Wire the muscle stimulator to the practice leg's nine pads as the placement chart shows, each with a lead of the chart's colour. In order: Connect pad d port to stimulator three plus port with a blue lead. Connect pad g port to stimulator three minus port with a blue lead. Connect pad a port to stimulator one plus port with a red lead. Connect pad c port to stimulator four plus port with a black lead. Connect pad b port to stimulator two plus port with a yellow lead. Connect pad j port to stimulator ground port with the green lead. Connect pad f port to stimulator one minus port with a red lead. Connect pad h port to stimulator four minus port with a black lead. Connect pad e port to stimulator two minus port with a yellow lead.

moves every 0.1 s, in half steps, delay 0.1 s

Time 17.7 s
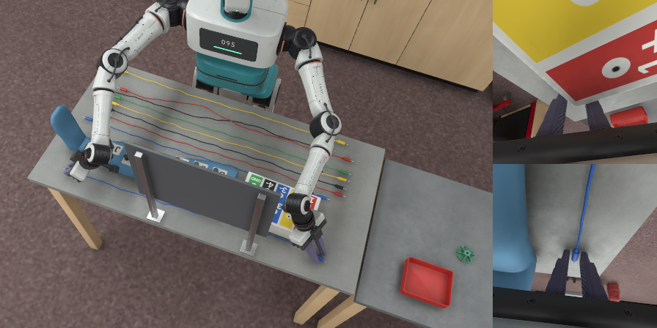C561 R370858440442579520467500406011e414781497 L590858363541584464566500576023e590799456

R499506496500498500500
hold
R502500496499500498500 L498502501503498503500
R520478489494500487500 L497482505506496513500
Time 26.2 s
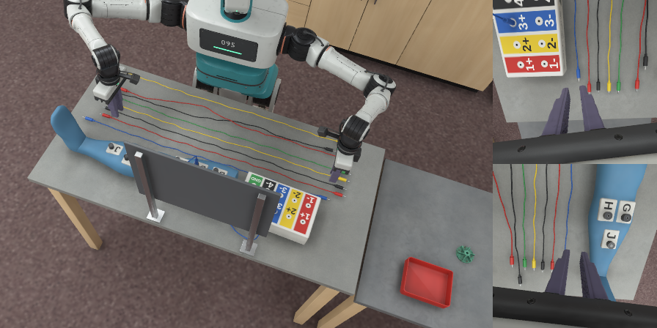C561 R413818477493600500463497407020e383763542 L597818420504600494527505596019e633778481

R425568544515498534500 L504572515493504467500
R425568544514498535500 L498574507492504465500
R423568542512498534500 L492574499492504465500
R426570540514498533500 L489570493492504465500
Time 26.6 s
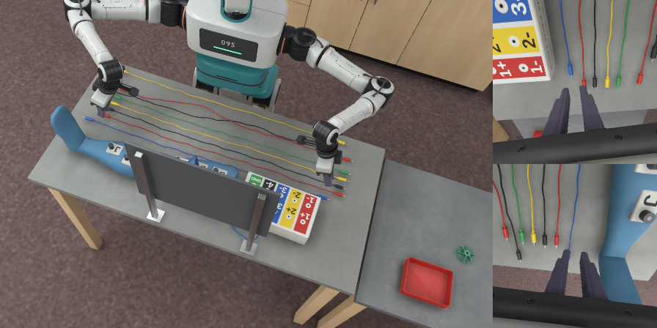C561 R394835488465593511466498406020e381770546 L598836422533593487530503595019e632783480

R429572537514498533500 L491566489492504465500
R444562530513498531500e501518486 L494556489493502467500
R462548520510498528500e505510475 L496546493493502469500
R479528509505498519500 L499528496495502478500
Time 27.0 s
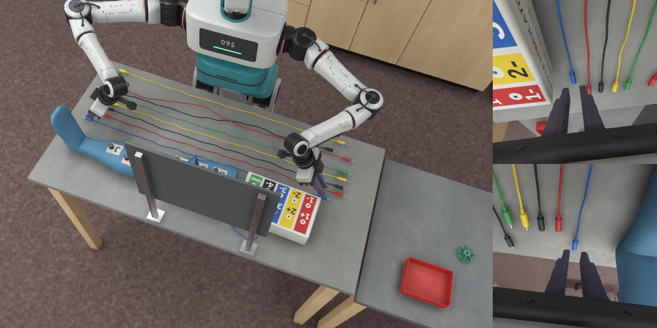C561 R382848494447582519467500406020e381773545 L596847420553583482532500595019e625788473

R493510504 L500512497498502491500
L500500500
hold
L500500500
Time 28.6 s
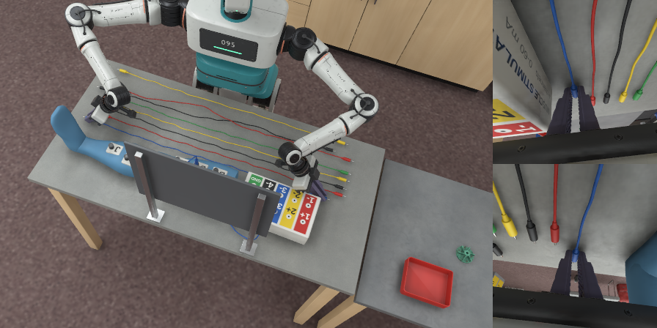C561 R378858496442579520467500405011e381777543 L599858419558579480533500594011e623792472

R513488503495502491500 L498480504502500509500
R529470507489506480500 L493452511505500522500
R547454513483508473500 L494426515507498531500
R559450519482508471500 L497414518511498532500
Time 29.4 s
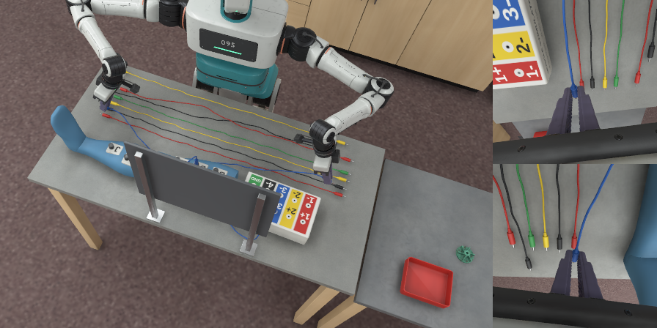C561 R397843500471596506458493409011e379775560 L598831424526596490532502595011e633782481

R564458474483508467500 L492410506509496534500e502474506
R559458462482506468500 L487410500511496532500e495470497
R552462453482506468500e501490502 L473420489511498532500e485468484
R547466446482508468500 L457434479509498534500e477472475
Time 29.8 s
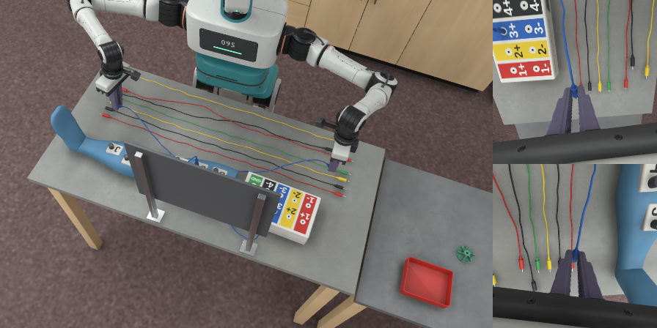C561 R410833493494600493452491413011e379774563 L595811425501600498529502596011e634777483

R539470437482508468500 L443464469508498532500e473482470
R535474432482508471500 L434496464508498532500
R528476430482508471500 L432524465509498534500
R523478427480508470500 L436538469509498534500
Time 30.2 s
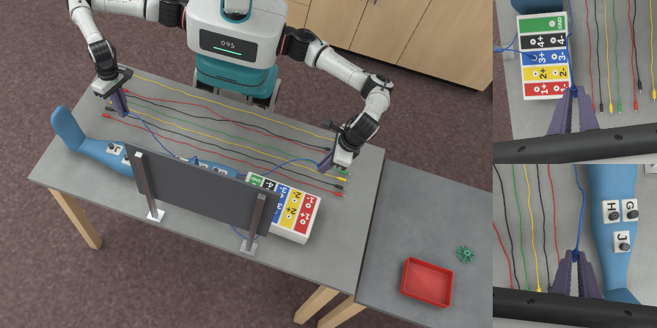C561 R419827479516597480445492417011e379773562 L582805419476597505527502596011e628773477

R519482425480506470500 L440546474508498535500
R515486423480506470500 L442552480508498535500
R512490423480508470500 L445556486509498534500
R509492423480508470500e500504484 L444558492509498534500
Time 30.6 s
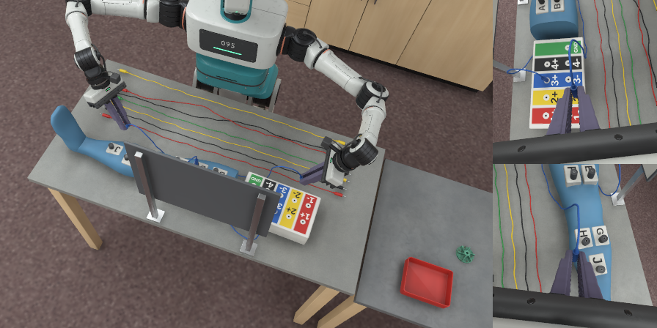C561 R422823463536587466439494421011e379773558 L569815414452587512526501597011e626779473

R507496427480508470500 L447558495509498534500
R504502429480508470500 L452556498509496534500
R502510442482508471500 L460548502508496532500
R501514458483508473500 L471536503507498531500
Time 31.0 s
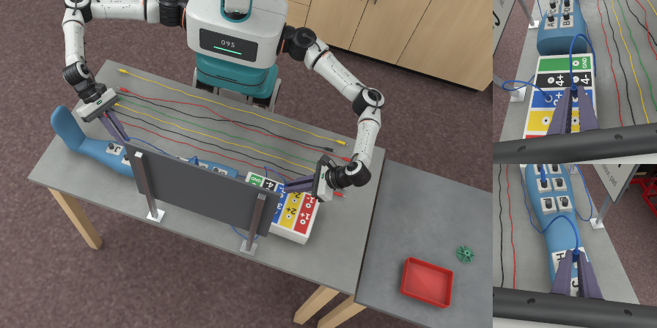C561 R424823447552571452434498425011e379775554 L558828413431571517524500597011e625787473

R499510477488506482500 L484522503504498520500
R498506491
R500502500 L500500500500500500500
hold
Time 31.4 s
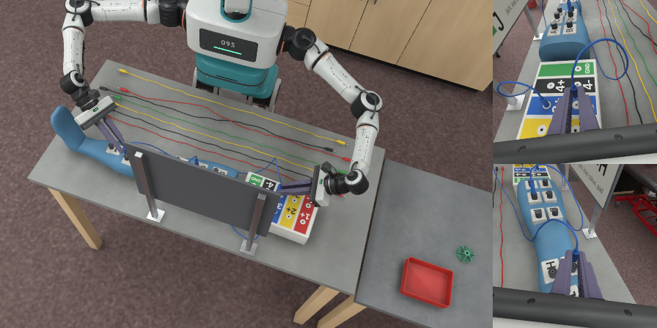C561 R424825442557561446431500427011e379779554 L555832413423562517523501597011e625791474

hold
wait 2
R500500503
hold
hold
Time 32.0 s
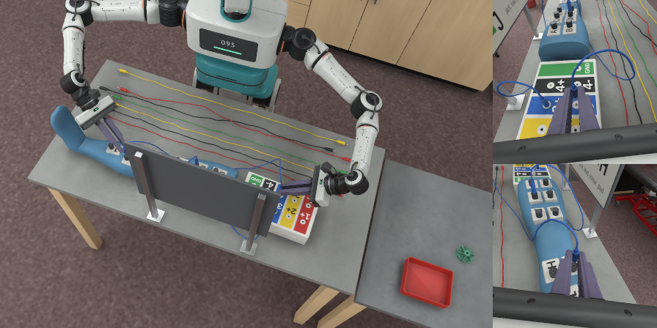C561 R424825443557562446431500427011e379779554 L555832413423562518523500597011e625791474

hold
R499504498499500498500 L504502499
R496508495497500497500 L510502497501500502500
R496508498 L510504497
R500504500499500498500 L506508498
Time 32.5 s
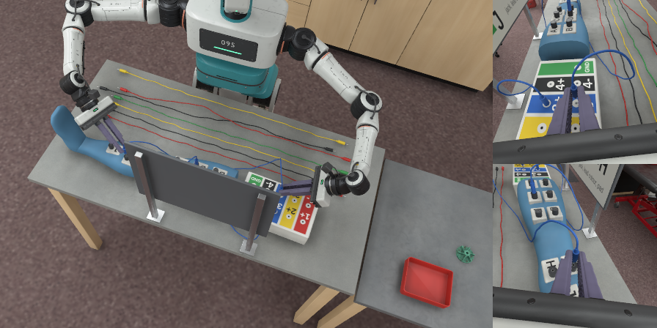C561 R423825442558561445431500427011e379780554 L556832413423561518523500597011e625791474

R500508500 L502514499
R500518500 L500520500
R500532500501500502500 L500530500
R500540500 L502540499500500497500
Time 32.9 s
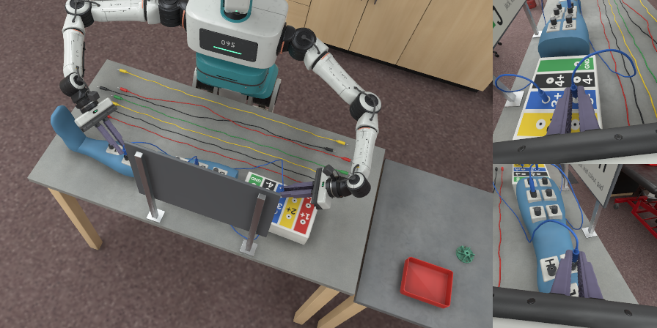C561 R423828442558560445431500427011e379781554 L557835412423561518523500597011e624793474

R498542501503500503500 L500544500
R498536501 L500536500
R498514501504500502500 L500514500
R498498501504500502500 L498500501501500494500
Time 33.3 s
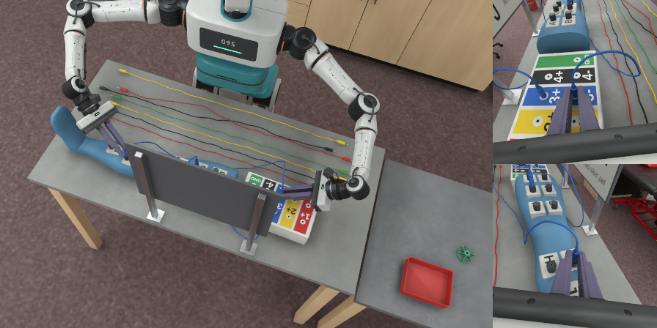C561 R423831442558559444431499428011e379782554 L557838412422560518523501597011e624794473

R498496501 L500496500
hold
L500496500500500500500
hold
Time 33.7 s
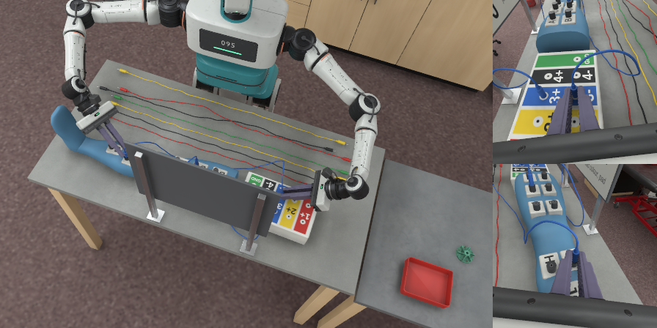C561 R423831442558560445431500428011e379782554 L557838412423562518523500597011e624794473

R498496501500500500510 L500496500500500500510
R498498501500500500505 L500498500500500500505
R498500501500500500509 L501500502500500503508
hold
L501502502500500500500
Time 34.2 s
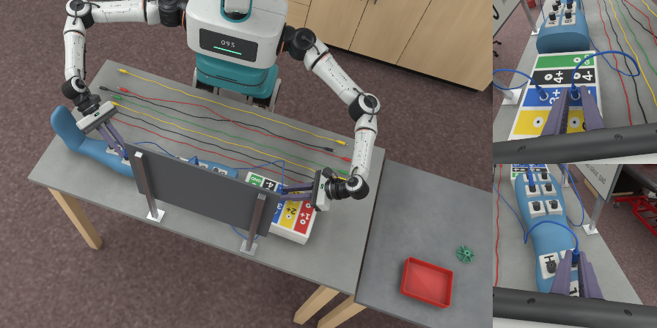C561 R423831443558560445431500428018e379782554 L557838412423561518523500597020e624794474

hold
R498496501 L502496499
R487472513503498503500 L519474495499500496500
R472444526505496509500 L536450494497500490500
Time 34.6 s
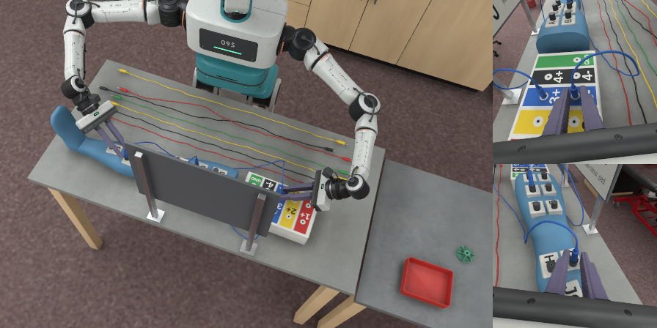C561 R423830443558560445431500427020e379781554 L557837412423561518523500597019e624794474

R463430533511496520500 L545440495494502479500
R461432534518494529500e502462496 L546444496492502468500
R458436534521492532500e505456483 L549448496491502464500
R455438537521492532500 L552450497489502465500
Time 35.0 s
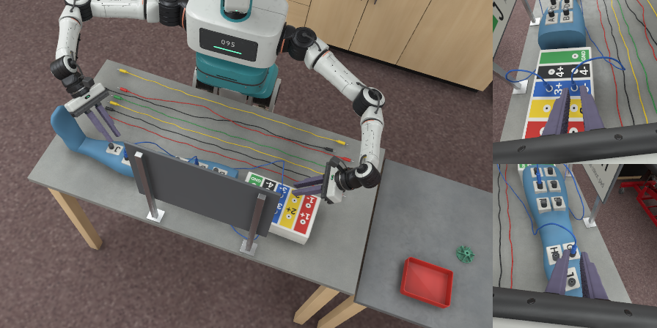C561 R413814451547576455435496424020e379773555 L569823411438577515524501597019e625784473

R450442541521492532500 L554454500489502465500
R447448543519492533500 L558458504491504464500
R445464550521492535500 L562468509491504464500
R445482556522492533500 L563478513489502465500
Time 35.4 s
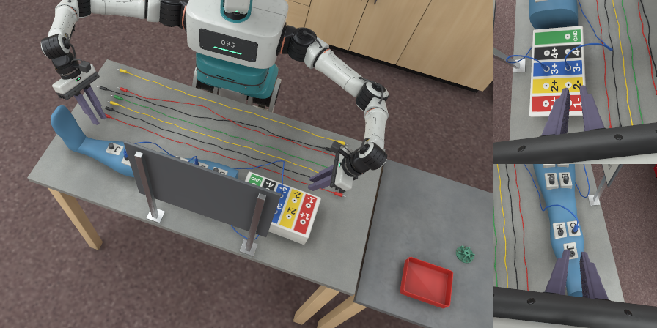C561 R402803461529591470441492420020e380766552 L581814411462592509527502596019e626777474

R452512558521492532500 L565492519489502465500
R463538559519492533500 L566508524489502465500
R476556559521492535500 L560526526491502464500
R486566555522492533500 L553540527492502465500
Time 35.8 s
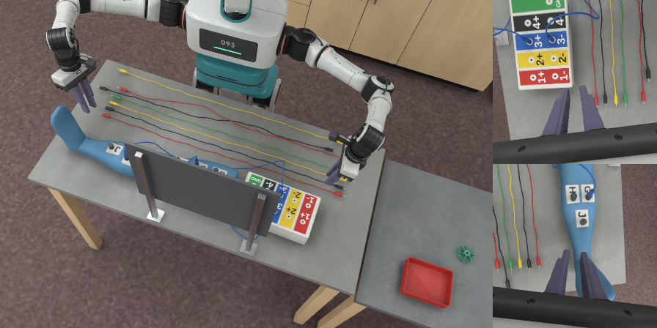C561 R394807472509598483447490416020e380766554 L594814415484599501528503596019e630776478

R493572552521492532500 L545550523491504466500
R499570550521492532500e498504501 L538556521489504465500
R502570550521492532500e501502492 L532558520491502464500
R505572547521492532500e500504487 L528562518491502466500
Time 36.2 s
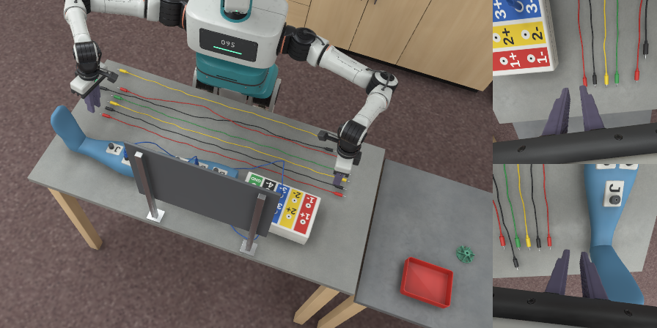C561 R393823484485599498455492411020e380768555 L603825421511599494531503595019e635778485

R508574548521492532500 L525566515491502466500
R510570546520492530500 L522566511489502465500
R510570544520492530500 L518564506489502465500
R508566538518492532500 L514560504489502465500
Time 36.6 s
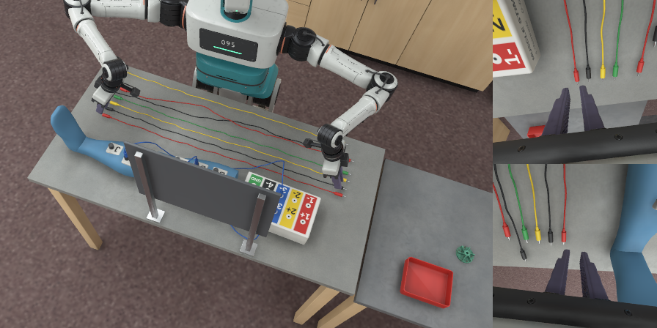C561 R395841495458590513462496407020e380770548 L609841424540590485533501594019e636782486

R506556529517492530500 L511552501491502466500
R504544520516494526500 L507540499492502471500e480510472
R500524510510496515500 L503522500496502483500e484504480
R500508503 L502504499498500494500
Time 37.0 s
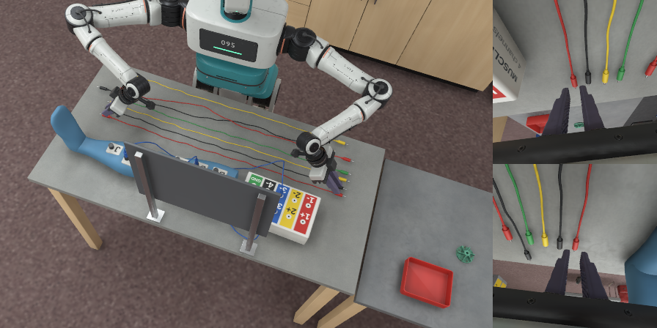C561 R396850500442579520468500405020e383773536 L611850424557579479535500594019e633785481

hold
hold
R490520503502502499500 L510520497
R482538507 L521538494500498500500
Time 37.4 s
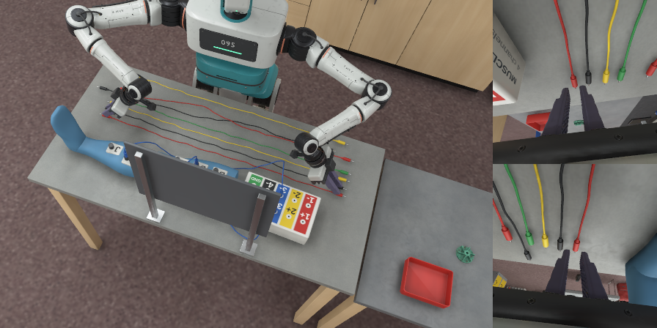C561 R396851500442579520468500405020e383773536 L611850423557579479534500594019e633785481

R487540506 L515538496
R496528501 L504528499
R500516500 L500516500
hold
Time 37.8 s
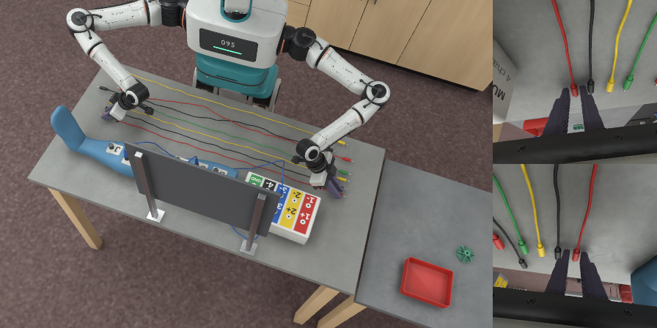C561 R393858501442579521467500406020e383776536 L614858423558579479533500594019e633787481

hold
R500504500500500500480 L500502500500500500481
hold
hold
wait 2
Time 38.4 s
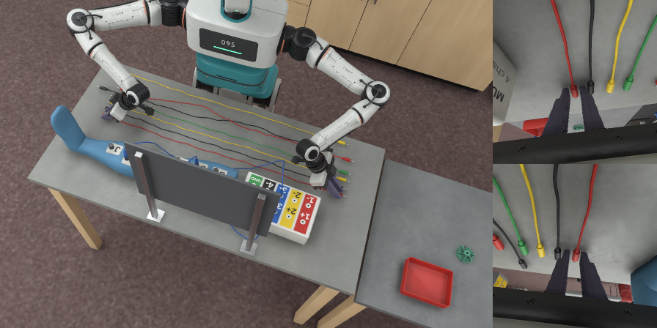C561 R393858501442579520467500406012e383776536 L614858423558579479533500594019e633787481

hold
hold
hold
hold
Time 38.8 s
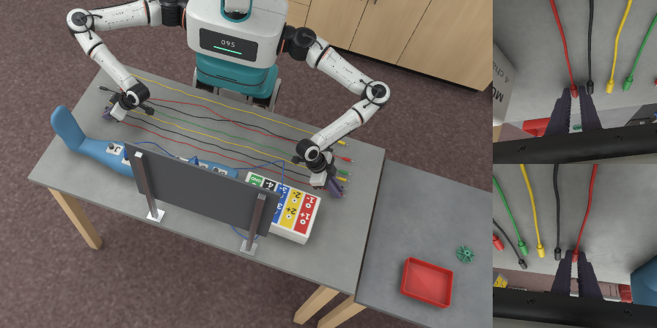C561 R393858501442579520467500406011e383776536 L614858423558579479533500594011e633787481

hold
R502498499500500497500 L499498498501500502500
R515472493497500490500 L497482503502498512500
R531440485492502481500e493468526 L494462508502494522500
R545420476491502476500 L496444514502492527500
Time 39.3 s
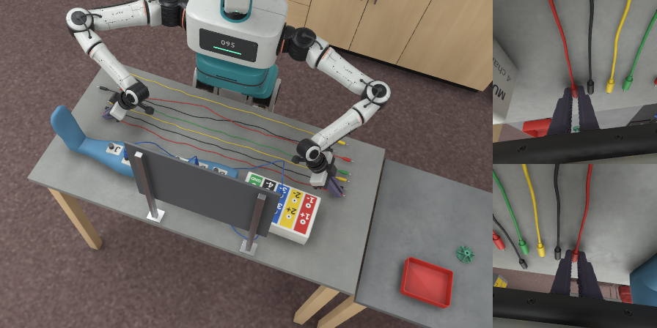C561 R395854499446582519467500406011e382773539 L613855423554582481532501595011e635785484

R553414467491502476500 L499436514502492527500
R559416462490502475500 L500434510503492529500
R564418458490502475500 L499432506503492529500
R564422455491502474500 L499432498502492527500
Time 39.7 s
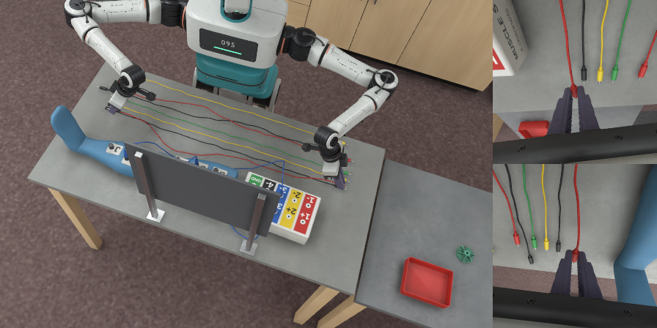C561 R406837493460591513465499406011e383768540 L613843426538591484527506596011e639782491

R566424451491502474500 L496434493503494526500
R566426448488502473500e518464478 L492438484504494527500
R568430447488502473500 L487440477503492529500
R569434446488502473500 L480446470502492527500
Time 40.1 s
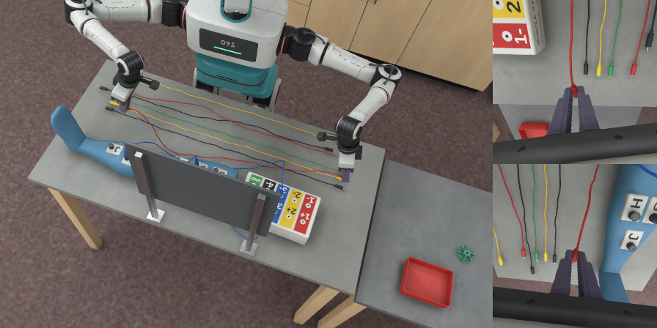C561 R420820483479598507464499407011e386761535 L612828424519597488520508598011e641779493

R570436443490502475500 L476454461502492527500
R570440440488502473500 L472462456502492527500
R570444437488502473500 L469470456502492527500
R572448436488500473500 L465478454500492526500
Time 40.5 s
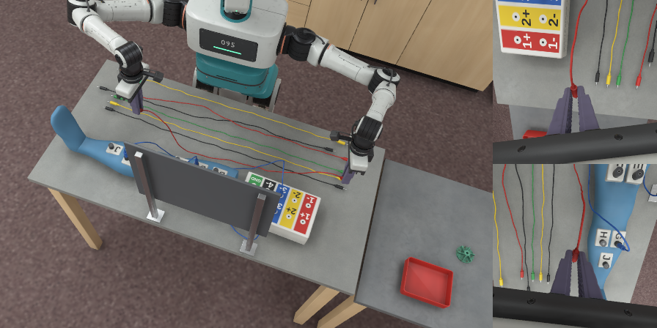C561 R436806470499600499462499407011e391756528 L607818416498600491512510599011e637777487

R573454435488500473500e527484467 L462488454499494527500
R574462432488502473500 L460496455500494528500
R574466429487502475500 L460502455502492527500e479496478
R574476426487502475500 L459508456502492527500
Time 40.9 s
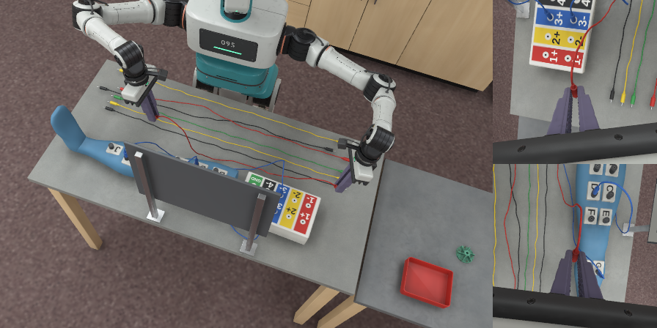C561 R454795454521597490461499408011e399752518 L597815405475596491504510599011e630776478

R574488426488502473500 L457510460500492528500
R574500426487502472500 L458518465500492528500
R573514428487502472500 L459522466502492527500
R571528432488502473500 L459526469502492527500
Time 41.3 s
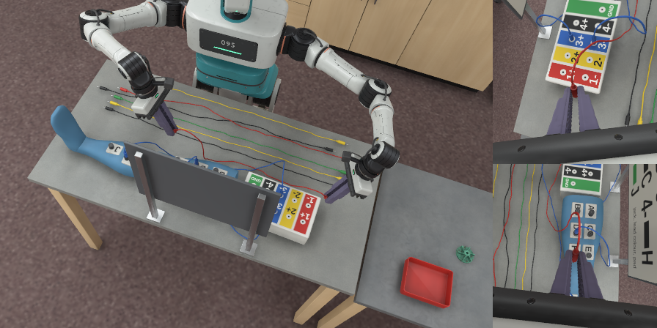C561 R468792440537591483460499408011e404755511 L589817398458590491497509600011e628778475

R571542435488502473500 L459530472500492528500
R570552440487502475500 L460532476501492530500
R566562448487502475500 L461534480503492529500
R563570454487502472500e501562489 L465534485502492527500
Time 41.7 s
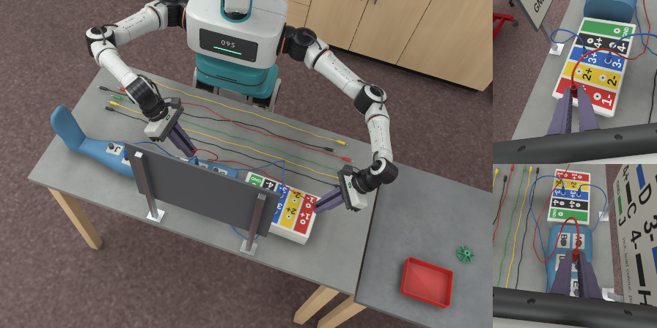C561 R483800425554580475459500409011e408765503 L580823392441580489489506599011e625783473

R558570460487504472500e501564492 L470532488502494527500
R548558474488502476500e499564496 L477526491502494527500
R533544483492502481500 L482522494501494523500
R516524492495502488500 L490512498500494513500
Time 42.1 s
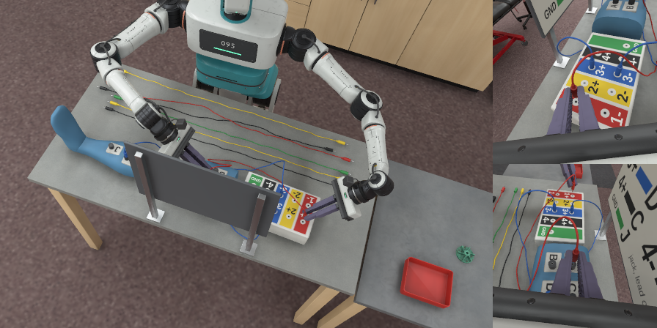C561 R496814417568566468457500410011e409779501 L573830389426566487484501599011e624790472

hold
hold
hold
hold
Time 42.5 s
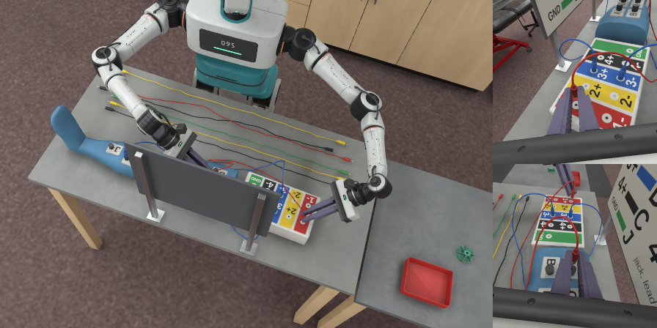C561 R498817415571562466456500410011e409782501 L572832388423562485481500598011e625791473

hold
R495502504499498498500 L507500499
R489502506 L513502500498502501500
R490504503 L511504501
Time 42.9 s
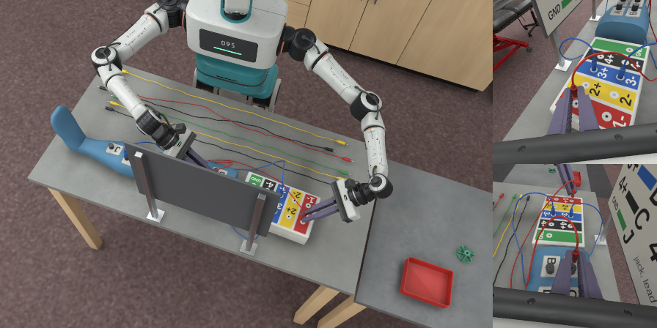C561 R497818416572561466457500410011e408783502 L574832388422561485482500598011e625792473

R494506502499500498500 L507506499
R497514503 L504512499
R498520501 L500520500
R500532500 L500532500502500499500
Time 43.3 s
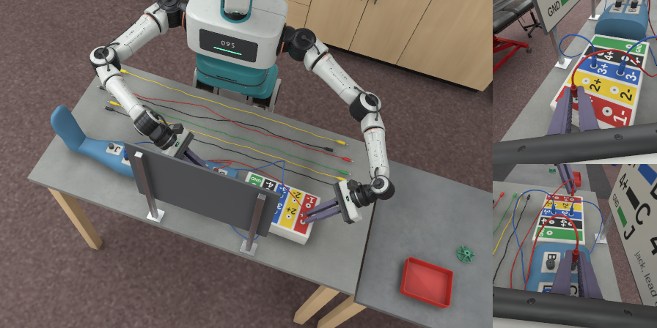C561 R496820417572560466457500410011e407785503 L574835388422561486482500598011e624793473

R500540500501500502500 L501540502
R499542498504500505500 L501542502502500496500
R499538498 L501536502
R499520498504500505500 L500518500
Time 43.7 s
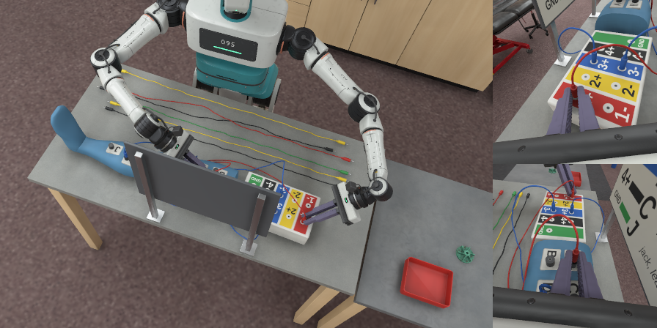C561 R496823417573559465457500410011e407788503 L574838388422560485482501598011e624794473

R499500498503500503500 L500500500503500497500
R499498498 L500498500
L500496500
hold
